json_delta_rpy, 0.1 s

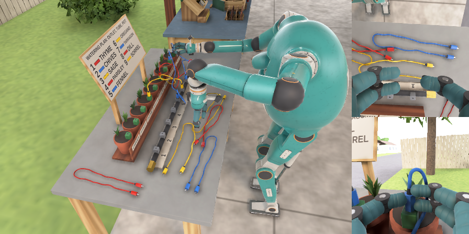R 690 -323 138, 98 20 -1, 20 -98 0, 6, tips 0 -13 129, 12 9 130, -12 11 131. L 369 419 222, 0 -1 -100, 0 100 -1, 26, tips 0 22 130, 12 -21 131, -12 -21 131. Base. Camera 196 1203 933, 25 -72 -65, -96 -25 -8

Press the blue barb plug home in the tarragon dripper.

{"right": {"position": {"x": -0.1, "y": 0.0, "z": -2.0}, "grip": 0.00, "thumb": {"thumb_x": 0.0, "thumb_y": 1.0, "thumb_z": -1.0}, "middle": {"middle_x": 0.0, "middle_y": -1.6, "middle_z": -1.4}}}
